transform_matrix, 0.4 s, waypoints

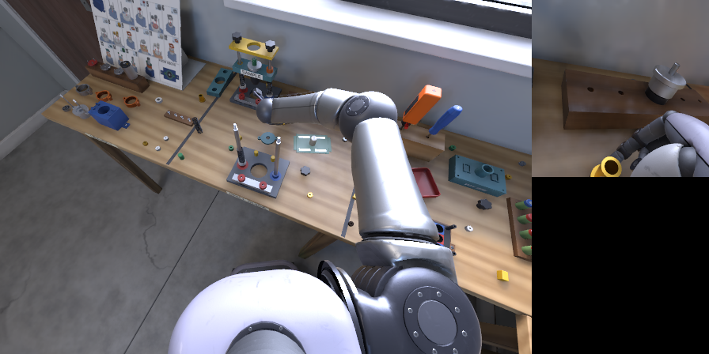R 651 -128 21, 39 11 -91, 28 -96 0, 7, tips 13 25 104, 13 53 105, 5 37 60, -8 34 54. Base. Head -6 63. Camera 115 -8 615, 45 -4 -89, -10 -99 0
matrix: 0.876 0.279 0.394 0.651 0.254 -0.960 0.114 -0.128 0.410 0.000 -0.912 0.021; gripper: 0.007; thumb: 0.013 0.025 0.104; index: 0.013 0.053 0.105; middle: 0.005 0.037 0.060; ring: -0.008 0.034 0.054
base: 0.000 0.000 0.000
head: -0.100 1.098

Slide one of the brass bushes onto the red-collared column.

matrix: 0.862 0.329 0.386 0.633 0.300 -0.944 0.136 -0.112 0.409 -0.002 -0.913 0.074; gripper: 0.000; thumb: 0.013 0.033 0.103; index: 0.014 0.046 0.103; middle: 0.005 0.037 0.057; ring: -0.008 0.034 0.051
head: -0.099 1.096
